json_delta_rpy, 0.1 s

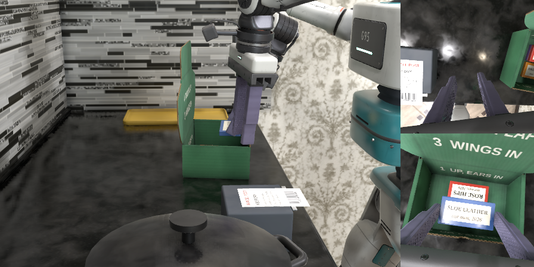R 432 -82 972, 42 -5 -90, -11 -99 0, 103. L 435 170 1022, 7 -10 -99, 25 -96 11, 40. Base. Camera 539 1078 1291, -2 -96 -28, -100 2 0

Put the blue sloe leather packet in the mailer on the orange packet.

{"right": {"position": {"x": 0.5, "y": -0.1, "z": -16.2}, "grip": 0.79}}
